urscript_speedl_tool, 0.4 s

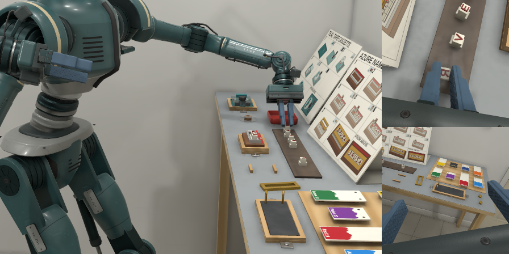R -204 239 1124, 96 24 15, 23 -39 -89, 110. L 314 519 1755, 5 79 -61, -100 0 -9, 14. Base. Camera 554, 1 29 96, 100 -3 0

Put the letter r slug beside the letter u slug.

speedl(in_tool([0.000, 0.000, 0.000, 0.00, 0.00, 0.00]), a=5) # right
rq_move(0) # right
speedl(in_tool([0.025, 0.010, -0.019, 0.00, 0.00, 0.00]), a=5) # left
rq_move(234) # left
set_base([0.000, 0.000, 0.000])
